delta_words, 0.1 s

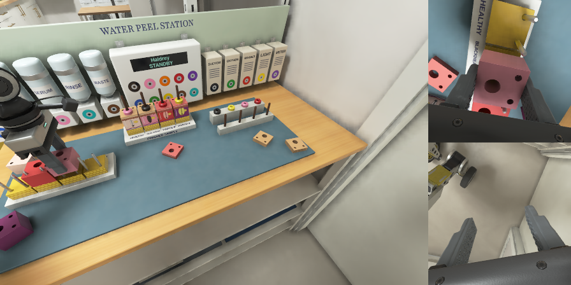R 318 192 138, 0 100 0, 60 0 80, 64. L -386 350 288, 0 100 0, 39 0 -92, 52. Base. Head -3 45. Camera 446, 0 71 71, 100 0 0

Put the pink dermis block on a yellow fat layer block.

L down 15 tipaway 0 close 10 B500500500
